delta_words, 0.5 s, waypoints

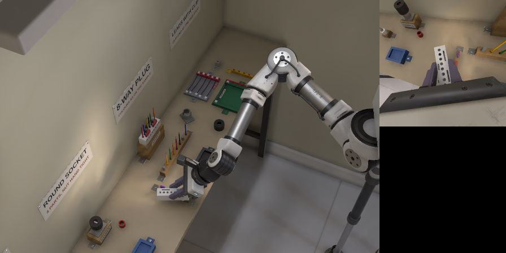R -99 1455 878, -69 73 1, 1 0 100, 27. Camera 1534, -3 79 62, 100 3 0

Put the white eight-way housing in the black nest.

R right 24 down 1 away 37 cw 35 close 14
